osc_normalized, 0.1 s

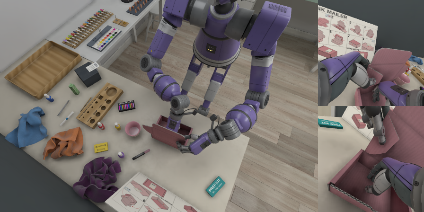R 488 26 799, -6 1 -100, 99 9 -6, 21, tips 15 29 125, 24 66 126, 6 65 125, -10 41 66. L 534 82 913, 1 -77 -63, -100 -2 0, 12, tips 15 -35 123, 23 -63 125, 7 -62 124, -10 -43 56. Base. Camera 789 129 1700, -41 -26 -88, -51 86 -2

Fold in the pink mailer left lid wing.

[0.000, 0.000, 0.000, 0.000, 0.000, 0.000, 0.57, 0.000, 0.000, 0.000, 0.004, -0.006, 0.000, 0.000, 0.000, 0.000, 0.000, 0.000, 0.000, -0.008, 0.017, 0.001, 0.023, 0.003, 0.000, 0.75, -0.001, 0.007, 0.001, 0.000, -0.010, -0.005, 0.001, -0.012, -0.002, 0.000, 0.000, 0.000, 0.000, 0.000, 0.000]
